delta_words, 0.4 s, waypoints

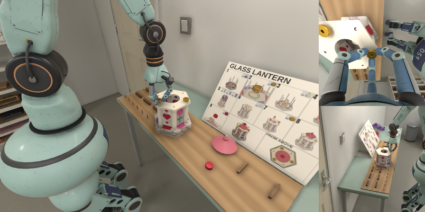R -28 332 518, 0 100 0, -100 0 -4, 20, tips 0 -19 146, 16 9 146, -15 9 146. Base. Camera 513, -4 58 81, 100 7 0

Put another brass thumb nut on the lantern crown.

R down 6 tipaway 0 close 15t500504498i491495496m508497496
